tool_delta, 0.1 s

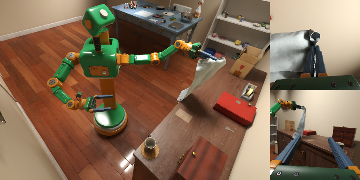R -114 614 481, 98 -20 -2, -2 0 -100, 80. L 441 394 616, 61 -6 -79, -1 -100 7, 3. Camera 1554, 3 72 69, 100 -5 0

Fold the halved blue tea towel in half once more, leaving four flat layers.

R500500500 L481496511500490500497
